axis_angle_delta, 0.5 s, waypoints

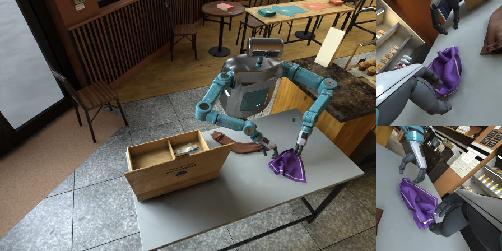R 599 -149 87, 20 16 -97, 74 62 26, 27, tips 15 26 124, 21 68 125, 4 68 125. L 592 68 39, 0 0 -100, -75 66 0, 48, tips 15 -16 124, 21 -78 126, 4 -78 125. Base. Camera 1232 -857 1162, -68 22 -70, 32 95 -2

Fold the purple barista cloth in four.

right position: 0.0 0.0 0.0; gripper: 2.7; thumb: 0.0 0.0 0.0; index: 0.0 0.0 0.0; middle: 0.0 0.0 0.0
left position: 0.0 0.0 -0.9; rotation: -0.59 -0.74 0.31 0.1; gripper: 4.8; thumb: 0.0 0.0 0.0; index: 0.0 0.1 0.0; middle: 0.0 0.0 0.0
base: 0.0 0.0 0.0
